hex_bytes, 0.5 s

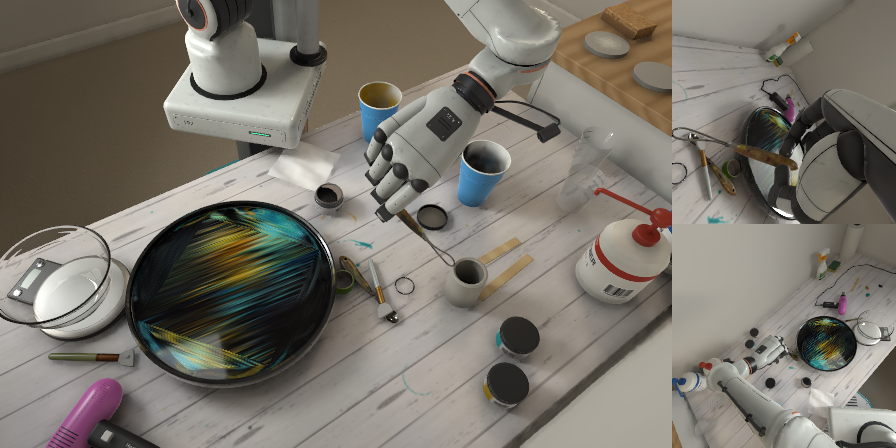R 92 560 460, -39 92 4, -58 -22 -78, 1, tips 24 49 154, 28 80 156, 9 64 89, -15 61 79, -31 59 72. Camera 745, 2 80 60, 100 -2 0

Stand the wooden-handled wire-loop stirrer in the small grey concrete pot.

93B8916156905C546AFFF800800800800800800800800800800800800800800800
